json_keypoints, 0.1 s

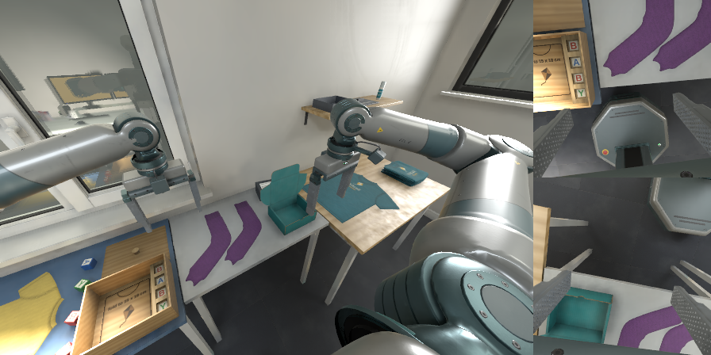R 358 -424 390, 0 0 -100, 0 100 0, 128. L 568 -19 376, 0 0 -100, 0 -100 0, 128. Base. Head -33 36. Camera 124 -46 773, 68 -45 -59, -55 -83 0
{"right": {"points": [358.4, -423.9, 510.3, 358.4, -498.1, 390.4, 358.4, -350.1, 390.1]}, "left": {"points": [568.2, -18.2, 496.0, 568.2, -92.5, 376.2, 568.2, 55.5, 375.8]}, "base": [0.0, 0.0, 0.000], "head": [-0.584, 0.626]}

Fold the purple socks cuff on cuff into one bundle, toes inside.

{"right": {"points": [360.5, -427.1, 508.8, 360.3, -501.0, 388.7, 360.3, -353.0, 388.8]}, "left": {"points": [570.2, -21.6, 495.1, 570.1, -95.5, 375.0, 570.0, 52.5, 375.1]}, "base": [29.0, -39.0, 0.000]}
